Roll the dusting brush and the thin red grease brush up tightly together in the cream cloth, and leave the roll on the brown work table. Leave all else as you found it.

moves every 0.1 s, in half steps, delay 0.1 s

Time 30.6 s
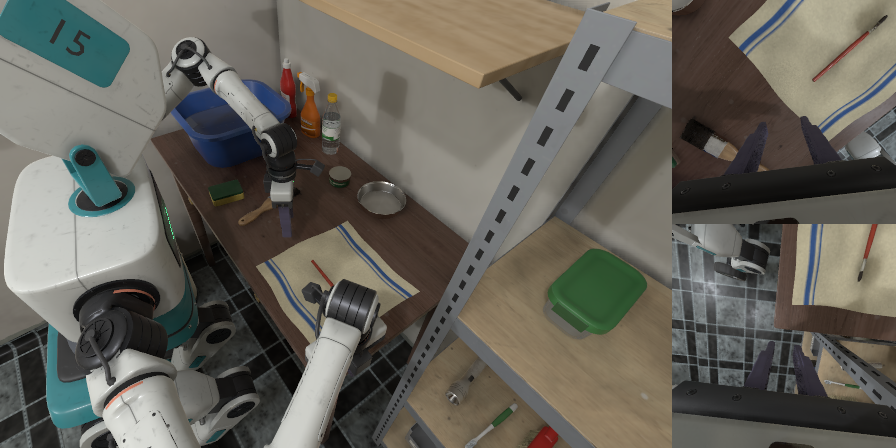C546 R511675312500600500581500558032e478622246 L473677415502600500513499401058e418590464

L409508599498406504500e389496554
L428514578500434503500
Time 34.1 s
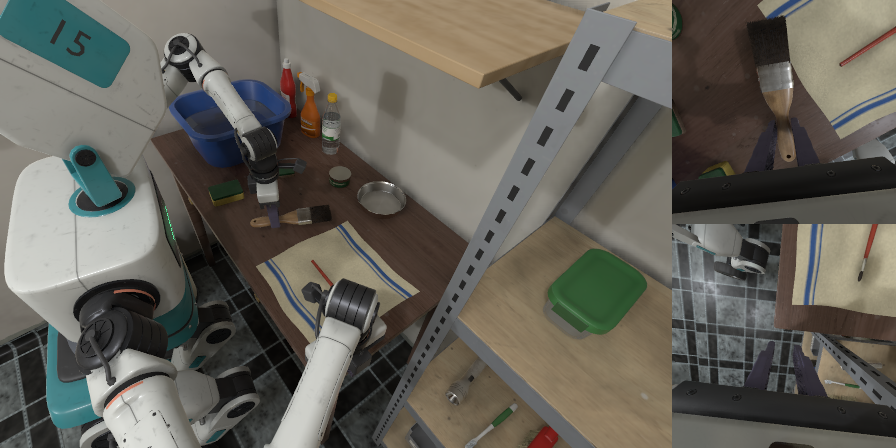C546 R511675312500600500581500558032e479622246 L468679417505599510510510401025e415591466

L565498430512582499500
L564504431510580497500
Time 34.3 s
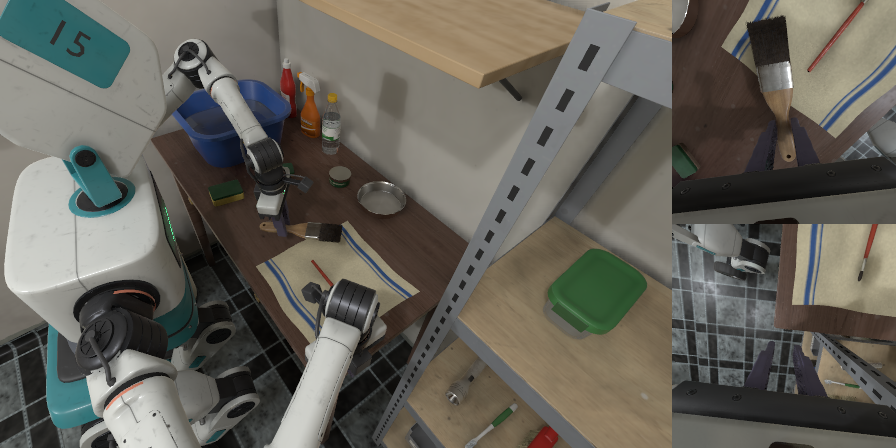C546 R511675312500600500581500558032e479622246 L475679409508599514479515403025e424591459

L565508430512580496500
L564516431512578496500e546518441
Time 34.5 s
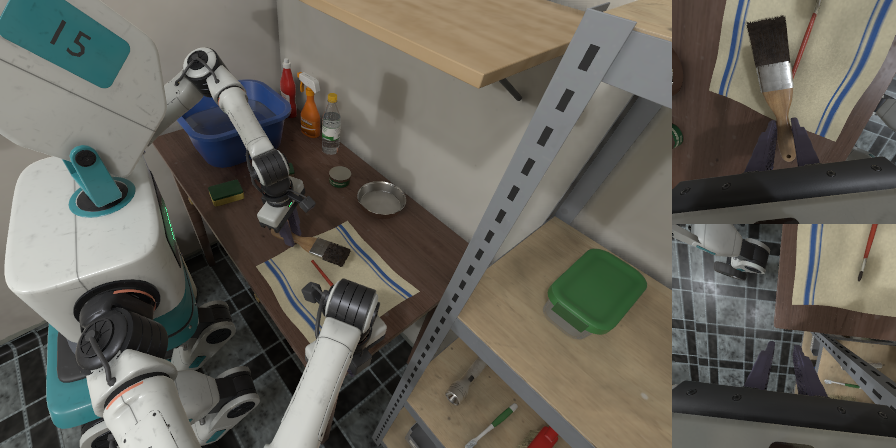C546 R511675312500600500581500558032e479622246 L482680401513598515451519415025e430593452

L560522434510568497500e541522445
L550528446506540498500e536526451
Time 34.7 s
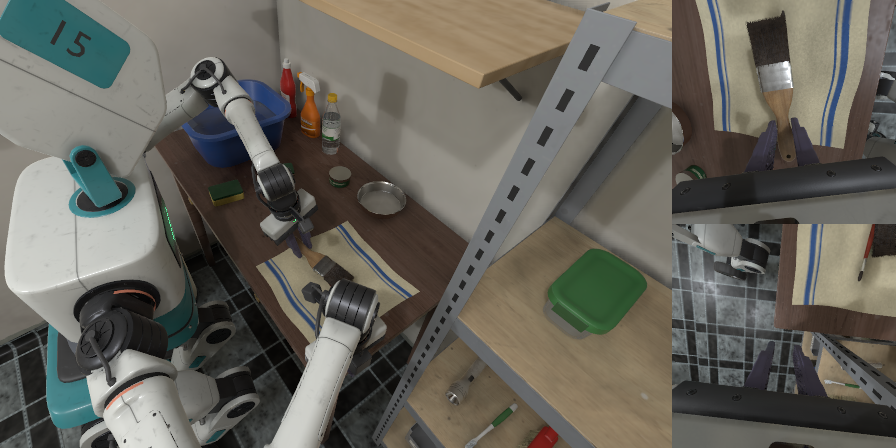C546 R511675312500600500581500558032e479622246 L488682393518597515428523434025e436595445

L538534460e529526462
L523534478499502498500e518522477
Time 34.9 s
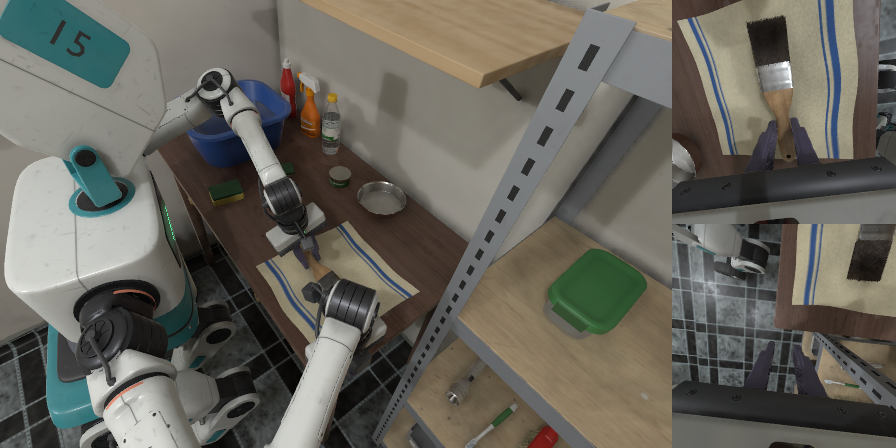C546 R511675312500600500581500558032e479622246 L493685387519597515421524443025e440598439

L512528489
L503516498
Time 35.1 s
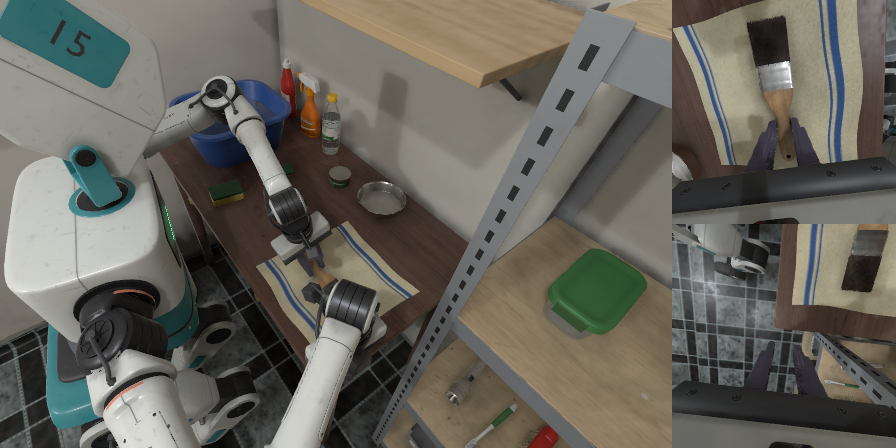C546 R511675312500600500581500558032e479622246 L495689385520597514421524443025e442601435

hold
L500500500
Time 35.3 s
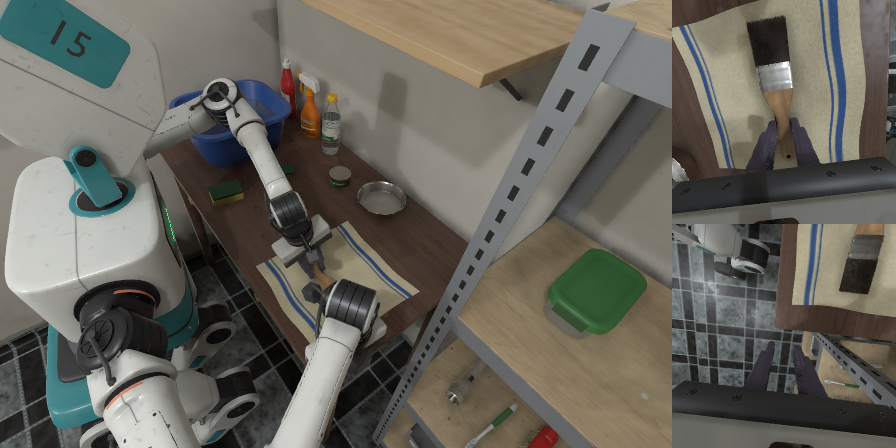C546 R511675312500600500581500558032e479622246 L496690385520597514421525443025e443602435

hold
L500500500500500500512
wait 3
